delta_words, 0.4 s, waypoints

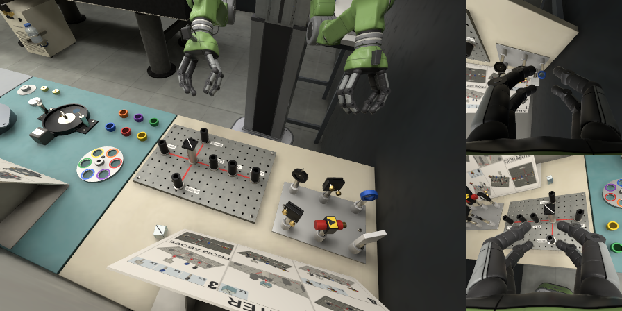R -90 394 542, -4 68 -74, -94 22 26, 40, tips 18 -28 147, 18 28 147, -18 28 147, -18 -28 147. L 345 394 470, 2 77 -64, 100 0 2, 28, tips 18 22 147, 18 -21 147, -18 -22 147, -18 21 146. Base. Camera 586, 1 79 62, 100 -1 0

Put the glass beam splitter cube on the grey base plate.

R down 1 near 3 tipnear 2 ccw 10 tipleft 13 open 1i500500500m500500500r500500500 L right 0 close 1t500500500i500500500m500500500r500500500
